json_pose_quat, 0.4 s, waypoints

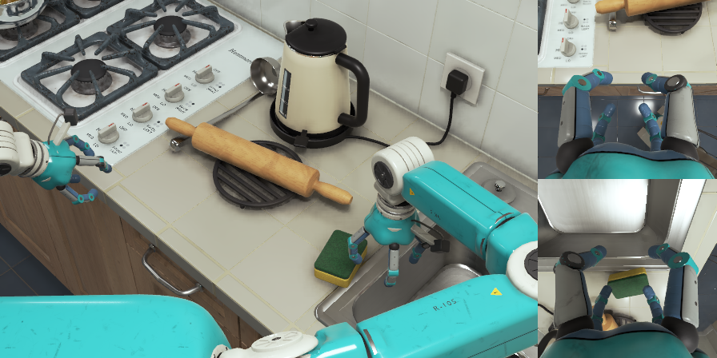R 398 -454 1001, 1 1 -100, 1 100 1, 75, tips 0 -44 124, 44 0 124, 0 44 123, -44 0 124. L 568 47 1035, 47 -48 -74, -13 -87 47, 56, tips 0 34 123, 35 0 123, 0 -35 123, -34 0 123. Camera -344 -261 1964, 69 0 -72, -1 -100 -1
{"right": {"position": [0.398, -0.454, 1.001], "rotation": [0.003, 0.004, 1.000, 0.004], "gripper": 0.075, "thumb": [0.000, -0.044, 0.124], "index": [0.044, 0.000, 0.124], "middle": [0.000, 0.044, 0.123], "ring": [-0.044, 0.000, 0.124]}, "left": {"position": [0.568, 0.047, 1.035], "rotation": [0.255, 0.933, -0.002, 0.255], "gripper": 0.056, "thumb": [0.000, 0.034, 0.123], "index": [0.035, 0.000, 0.123], "middle": [0.000, -0.035, 0.123], "ring": [-0.034, 0.000, 0.123]}}

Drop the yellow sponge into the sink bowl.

{"right": {"position": [0.415, -0.436, 0.989], "rotation": [0.005, -0.040, 0.999, 0.003], "gripper": 0.107, "thumb": [0.000, -0.061, 0.123], "index": [0.061, 0.000, 0.124], "middle": [0.000, 0.060, 0.123], "ring": [-0.060, 0.000, 0.123]}, "left": {"position": [0.569, 0.047, 1.035], "index": [0.035, 0.000, 0.124], "ring": [-0.035, 0.000, 0.124]}}
